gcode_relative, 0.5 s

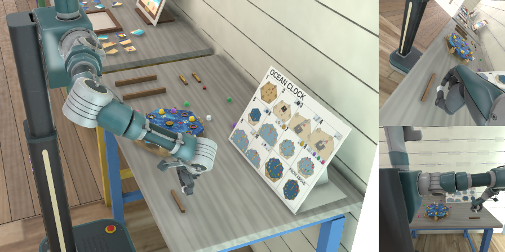R 257 -495 56, 1 -2 -100, 5 100 -2, 5, tips 18 31 107, 18 59 109, 7 45 64, -10 42 57, -22 41 51. Base. Camera -152 -1587 1049, 30 78 -55, 93 -36 0

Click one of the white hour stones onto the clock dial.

G91 G1 X1.6 Y121.0 Z7.3 A-0.3 B0.0 C7.0 S0.0
